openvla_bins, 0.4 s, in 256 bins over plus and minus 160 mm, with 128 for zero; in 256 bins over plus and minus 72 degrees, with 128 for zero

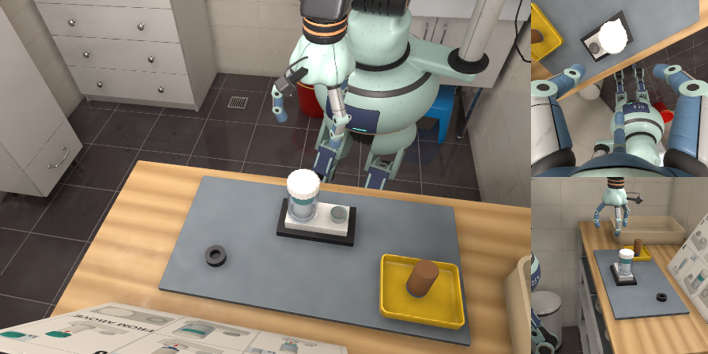R 89 -100 641, 5 65 76, -34 -70 62, 105, tips 0 -60 147, 52 30 147, -52 30 147. Base. Camera 670, -5 -65 -76

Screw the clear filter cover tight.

136 106 131 128 128 128 189 128 128 128 128 128 128 128 128 128 128 128 128
